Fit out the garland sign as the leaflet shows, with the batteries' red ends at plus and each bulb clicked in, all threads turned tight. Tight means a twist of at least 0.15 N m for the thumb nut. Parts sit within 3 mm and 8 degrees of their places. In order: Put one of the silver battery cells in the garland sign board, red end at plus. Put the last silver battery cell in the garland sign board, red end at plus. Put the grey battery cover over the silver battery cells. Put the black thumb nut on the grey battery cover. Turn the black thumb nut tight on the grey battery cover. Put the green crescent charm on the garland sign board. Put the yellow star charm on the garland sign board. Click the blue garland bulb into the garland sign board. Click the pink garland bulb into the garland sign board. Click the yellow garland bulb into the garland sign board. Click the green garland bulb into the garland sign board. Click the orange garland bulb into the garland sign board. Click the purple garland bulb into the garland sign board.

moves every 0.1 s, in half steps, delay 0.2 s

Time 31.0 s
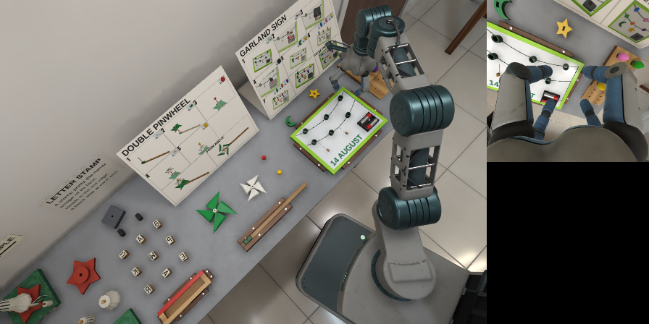C570 R556726402500600500591500540080t500450658i549500657m500549658r451500657e570651332

R498500499 B500500573
B500500576
B500500578
B500500579
B500500579
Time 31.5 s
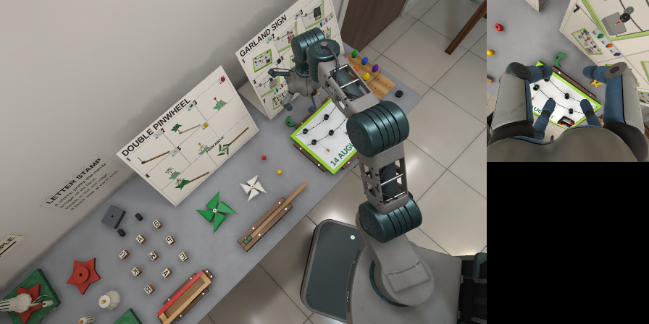C570 R512726384500600500576500565080t500450658i549500657m500549658r451500657e546651320

B500500577
B500500574
B500500570
B500500565
B500500558
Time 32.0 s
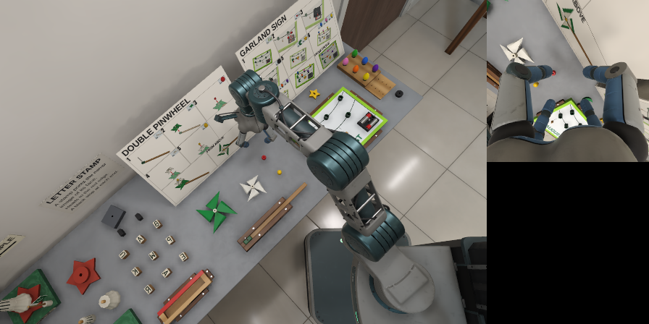C570 R475726353500600500555500584080t500450658i549500657m500549658r451500657e526651302

R502500501 B500500550
B500500542
B500500534
R502500501 B500500525
R501500503 B500500515
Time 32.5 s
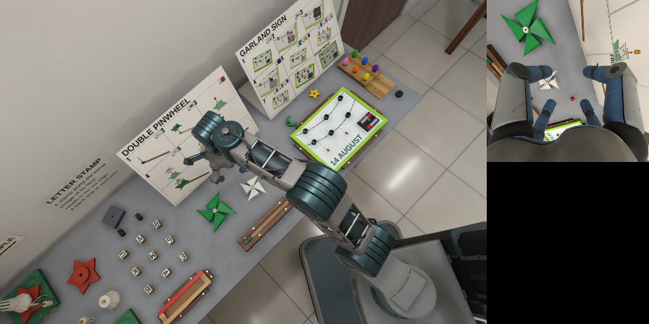C570 R457726329500600500538500592080t500450658i549500657m500549658r451500657e516651288

R503500504 B501500506
B505500502
B514500502
R496500498 B525500504
B534500506
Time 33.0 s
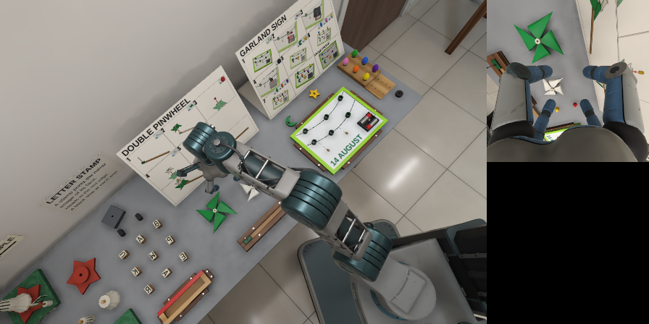C570 R450725323500600500535500594080t500450658i549500657m500549658r451500657e512651285

B542500508
B550500509
B557500511
B561501512
B564501513
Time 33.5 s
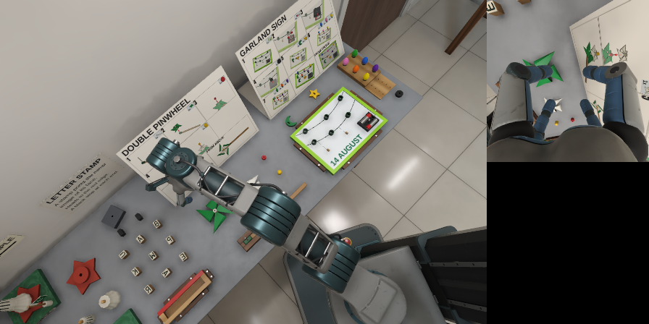C570 R425726312500600500532500595080t500450658i549500657m500549658r451500657e487651275

B566501511
B566501511
B564501511
B561501510
B556500509
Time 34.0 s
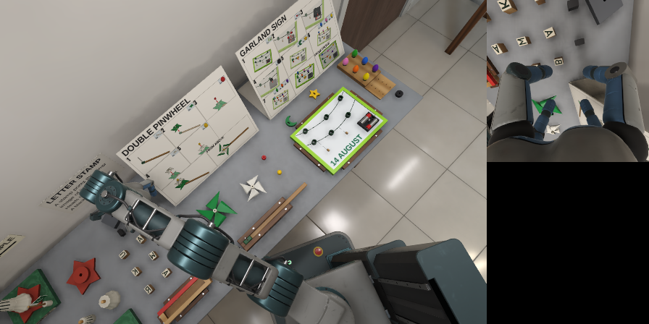C570 R387726293500600500528500596080t500450658i549500657m500549658r451500657e451651259

B549500508
B541500508
B533500507
B524500505
B514500503
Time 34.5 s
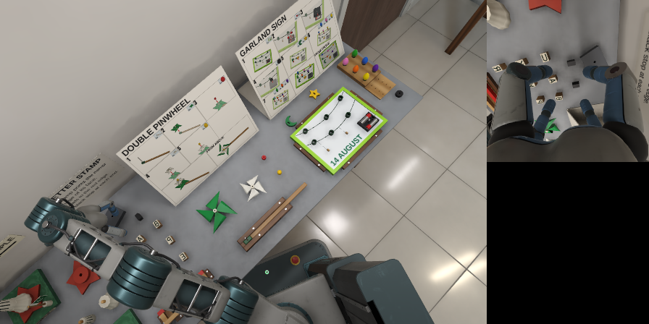C570 R361726279500600500525500597080t500450658i549500657m500549658r451500657e426651247

hold
hold
hold
hold
R488502523
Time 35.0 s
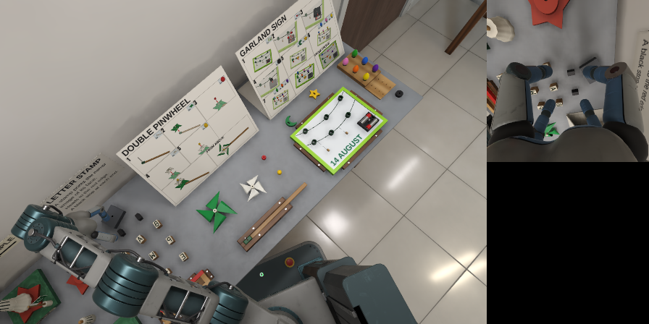C570 R358726277500600500524500597080t500450658i549500657m500549658r451500657e422651245

R477504549
R466518575500502500500
R462532582
R471542559500502500500
R484544530
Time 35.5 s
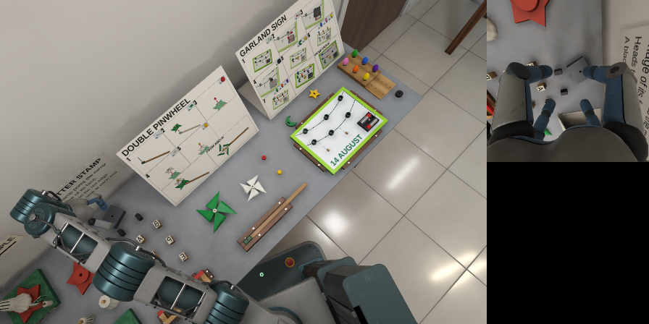C570 R351730293500600500525500597080t500450658i549500657m500549658r451500657e413664255

R493526510
hold
hold
hold
hold
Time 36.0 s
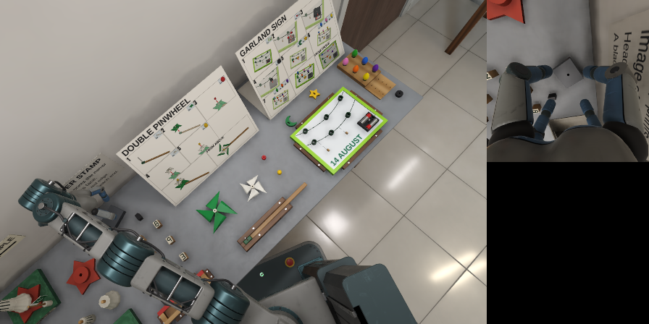C570 R349735295500600500526500597080t500450658i549500657m500549658r451500657e411670258

hold
hold
R499500497
hold
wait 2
R504526502500510500500
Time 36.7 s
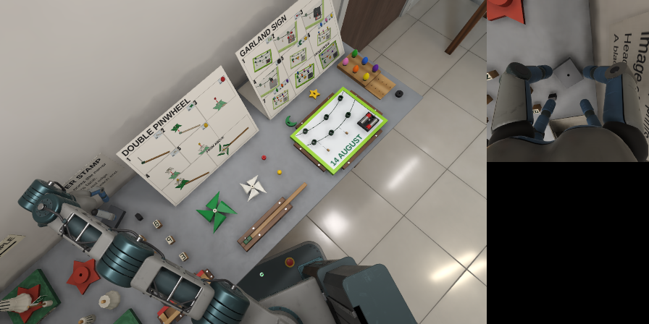C570 R349735295500600500526500597080t500450658i549500657m500549658r451500657e411670257

R506554501500518500500
R507576499500522500500
R507580499502522501500
R505564498502514501500
R502538501
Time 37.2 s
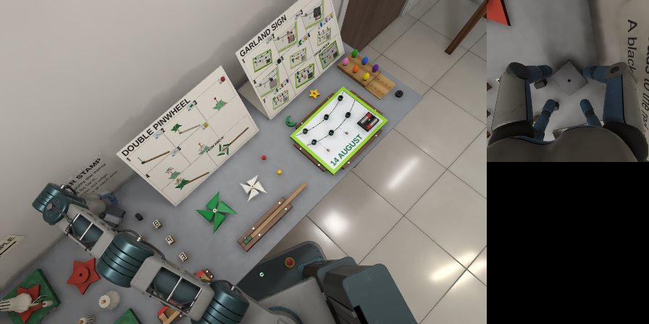C570 R351752295500600500541499591080t500450658i549500657m500549658r451500657e410671257

R502516501
R500506500
hold
hold
Rt500507500i495500501m500494500r506500500
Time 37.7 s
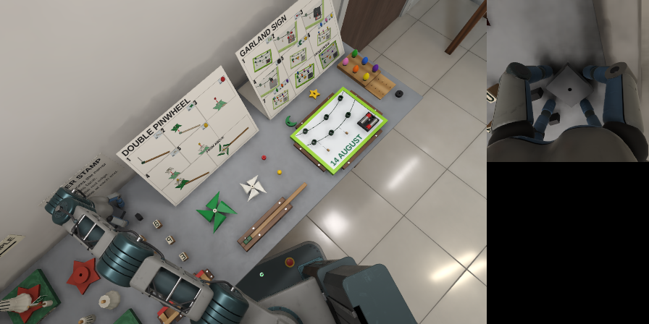C570 R351755295500600501542499591080t500450658i549500657m500549658r451500657e410672257

Rt500513500i489500501m500488500r512500500
Rt500513500i488500500m500488500r512500500
Rt500502500i498500500m500498500r502500500
Rt500504498i494500498m500492498r504500499
Rt500508497i488500496m500486496r509500497
R500498500t500511496i485500495m500483494r513500495
